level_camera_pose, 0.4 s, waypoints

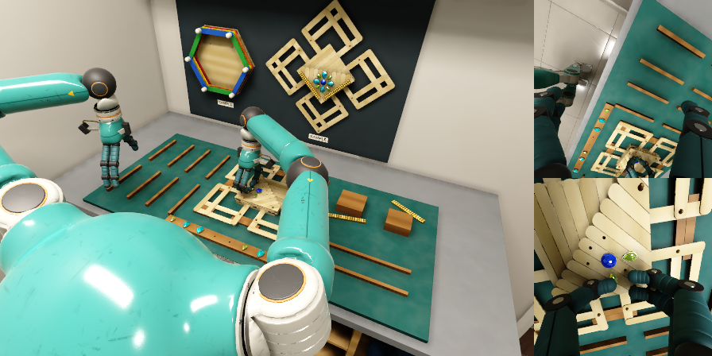R -44 658 813, -6 99 -10, -52 -11 -85, 14, tips 0 -17 132, 12 14 131, -12 14 130. L -385 525 743, 0 100 1, 3 -1 100, 126, tips 0 88 138, 12 -86 139, -12 -87 139. Base. Camera 1507, 1 60 80, 100 -2 0
R489664453494599490448489415014t500500500i500500500m500500500 L404631436500600501503499600126t500500500i500500500m500500500 B500500500

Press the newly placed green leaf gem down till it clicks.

R489655454494599490448488415016t500499499m500500501 Li500501500
